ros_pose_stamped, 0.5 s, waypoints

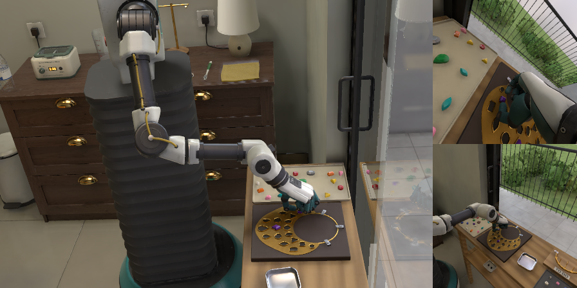R 409 -496 24, 0 0 -100, 98 -21 0, 12, tips 18 28 107, 17 66 108, 6 43 73, -10 40 65, -22 40 58. Base. Camera 147 -1714 1086, 3 84 -54, 99 -10 -10
pose: {position: {x: 0.4094, y: -0.4956, z: 0.0238}, orientation: {x: -0.777, y: -0.630, z: 0.002, w: 0.001}}
gripper: {position: 0.0123}
thumb: {thumb_x: 0.0178, thumb_y: 0.0275, thumb_z: 0.1067}
index: {index_x: 0.0172, index_y: 0.0662, index_z: 0.1083}
middle: {middle_x: 0.0061, middle_y: 0.0435, middle_z: 0.0729}
ring: {ring_x: -0.0102, ring_y: 0.0400, ring_z: 0.0649}
little: {little_x: -0.0218, little_y: 0.0401, little_z: 0.0579}
base: {forward: 0.0000, left: 0.0000, turn_left: 0.000}

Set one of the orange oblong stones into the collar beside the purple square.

pose: {position: {x: 0.3308, y: -0.3753, z: 0.0276}, orientation: {x: -0.652, y: -0.759, z: -0.001, w: 0.000}}
gripper: {position: 0.0121}
thumb: {thumb_x: 0.0178, thumb_y: 0.0270, thumb_z: 0.1072}
index: {index_x: 0.0170, index_y: 0.0661, index_z: 0.1083}
middle: {middle_x: 0.0061, middle_y: 0.0435, middle_z: 0.0745}
ring: {ring_x: -0.0103, ring_y: 0.0399, ring_z: 0.0656}
little: {little_x: -0.0214, little_y: 0.0396, little_z: 0.0591}
base: {forward: -0.0001, left: -0.0001, turn_left: 0.000}
